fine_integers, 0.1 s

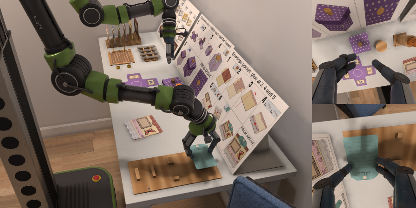R 561 -368 842, 0 0 -100, -100 0 0, 53, tips 0 -35 145, 12 35 147, -12 35 147. L 580 153 946, 1 0 -100, -31 -95 0, 36, tips 0 27 145, 12 -26 146, -12 -26 147. Base. Camera 260 -1128 1609, 16 80 -57, 98 -21 -3
56105,-36814,84154,22205,-22186,66,5283,0,-3531,14512,1152,3462,14673,-1151,3462,14674,58012,15337,94570,31022,-4847,189,3585,0,2711,14546,1151,-2559,14620,-1152,-2609,14662,0,0,0

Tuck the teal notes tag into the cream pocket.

55939,-35388,85825,23244,-18790,1040,3774,0,-3231,14472,1151,3278,14642,-1152,3214,14652,58010,15318,94576,31009,-4844,197,3619,0,2799,14541,1151,-2571,14615,-1152,-2620,14656,-2,13,3
